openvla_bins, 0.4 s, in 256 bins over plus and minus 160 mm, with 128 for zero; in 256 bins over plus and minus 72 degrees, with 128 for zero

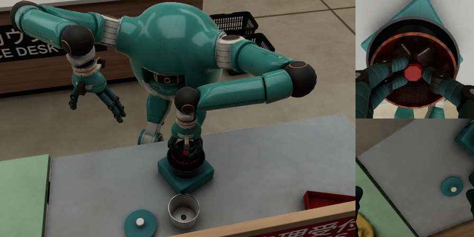R -231 -23 918, 0 67 74, 96 20 -18, 126, tips 0 -75 146, 12 74 147, -12 74 147. L 25 109 1042, 0 68 74, -100 -4 3, 14, tips 0 16 145, 12 -15 146, -12 -15 146. Base. Camera 1696, 0 -67 -74

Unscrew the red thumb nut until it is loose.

128 128 128 128 128 128 255 128 128 128 128 128 128 128 128 128 128 129 127 129 71 66 1 128 128 128 128 128 128 128 128 128 128 128 128
